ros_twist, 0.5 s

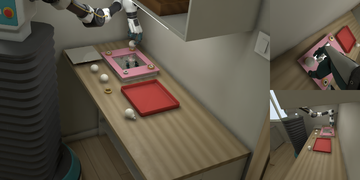R 509 -491 121, 22 30 -93, -56 -74 -37, 56, tips 15 11 125, 23 83 125, 6 83 125, -10 40 66, -22 39 60. Base. Camera -1415 -756 1033, 83 10 -55, 16 -99 6

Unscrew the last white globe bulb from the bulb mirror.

twist: {linear: {x: 0.009, y: 0.000, z: -0.054}, angular: {x: -0.01, y: 0.00, z: 0.02}}
gripper: {position: 0.036}
thumb: {thumb_x: 0.000, thumb_y: 0.015, thumb_z: 0.000}
index: {index_x: -0.001, index_y: -0.015, index_z: -0.001}
middle: {middle_x: 0.000, middle_y: -0.013, middle_z: 0.000}
ring: {ring_x: 0.000, ring_y: 0.000, ring_z: 0.000}
little: {little_x: 0.000, little_y: 0.000, little_z: -0.002}
cmd_vel: {linear: {x: 0.000, y: 0.000}, angular: {z: 0.000}}
